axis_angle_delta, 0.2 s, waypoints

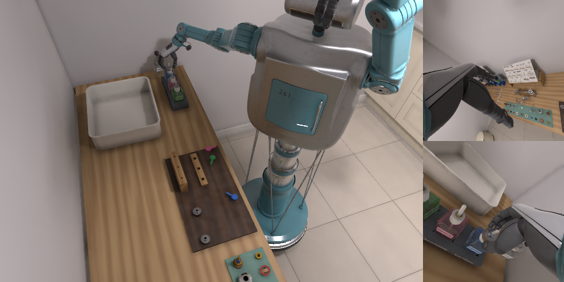R -152 -754 129, 0 0 -100, 67 -75 0, 34, tips 16 22 124, 24 71 125, 6 71 126. L 415 60 867, 19 0 -98, -98 0 -19, 96, tips 15 12 123, 21 -106 124, 4 -106 125. Base. Camera 1007 134 1133, -59 -31 -75, -47 88 0

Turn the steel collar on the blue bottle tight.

right rotation: 0.00 0.00 -1.00 4.0; gripper: 2.7; thumb: 0.0 0.4 0.0; index: 0.0 -0.4 0.0; middle: 0.0 -0.3 -0.1
